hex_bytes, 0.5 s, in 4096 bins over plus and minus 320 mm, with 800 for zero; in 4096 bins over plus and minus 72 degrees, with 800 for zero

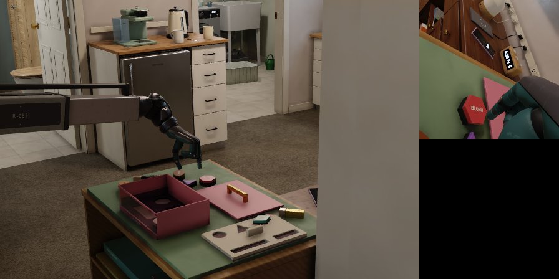R -85 676 1848, 2 96 -27, 99 -5 -11, 29, tips 15 14 122, 15 81 123, 6 36 87, -8 32 78, -18 32 70. Base. Camera 1554, -1 30 95, 100 3 0

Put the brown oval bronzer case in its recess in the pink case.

9626DE7A77DD73279AB09800800800800800800800800800800800800800800800800800800
